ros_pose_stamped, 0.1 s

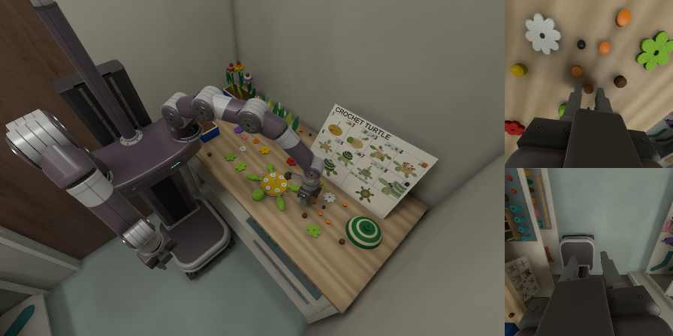R 415 -124 122, 1 0 -100, 18 -98 0, 44. L 538 420 28, 1 0 -100, 25 -97 0, 28. Base. Camera 778 -29 876, -49 37 -79, 65 76 -4
right_pose: {position: {x: 0.4149, y: -0.1241, z: 0.1223}, orientation: {x: -0.996, y: -0.089, z: -0.005, w: 0.000}}
right_gripper: {position: 0.0436}
left_pose: {position: {x: 0.5380, y: 0.4199, z: 0.0280}, orientation: {x: 0.992, y: 0.128, z: 0.004, w: 0.000}}
left_gripper: {position: 0.0277}
base: {forward: 0.0000, left: 0.0000, turn_left: 0.000}

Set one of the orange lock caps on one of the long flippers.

right_pose: {position: {x: 0.4147, y: -0.1241, z: 0.1224}, orientation: {x: -0.996, y: -0.089, z: -0.005, w: 0.001}}
left_pose: {position: {x: 0.5385, y: 0.4202, z: 0.0191}, orientation: {x: 0.992, y: 0.128, z: 0.005, w: 0.000}}
base: {forward: 0.0000, left: 0.0001, turn_left: 0.000}
